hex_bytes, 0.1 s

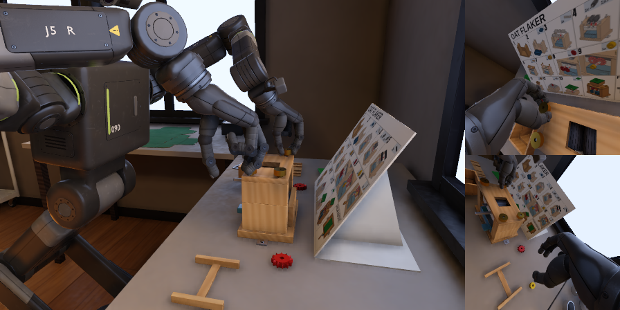R -6 156 473, 0 100 0, 96 0 29, 40, tips 15 19 124, 24 74 125, 6 74 125, -10 40 66, -21 39 59. L 138 210 774, 0 100 0, -90 0 -44, 18, tips 17 -28 125, 24 -61 126, 6 -62 125, -10 -40 64, -21 -39 58. Base. Camera 377, -1 28 96, 100 2 0

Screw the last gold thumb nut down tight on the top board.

8008008008008008009638008008008008008008008008008008008008008008007F9806803807815ACCF8A8057F17FE7FD8168038008008008008007EB800800800800800800
